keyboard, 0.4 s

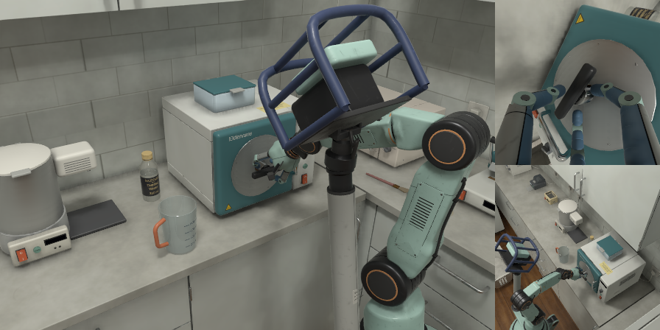R 68 624 1151, -41 69 59, -40 -72 57, 46, tips 0 -30 147, 27 16 147, -28 16 146. Camera 794, 0 47 88, 100 -1 0

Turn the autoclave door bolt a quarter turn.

> a4 f11 w7 x24 thumb 0 3 -1 index -6 -3 -1 middle 4 -3 0
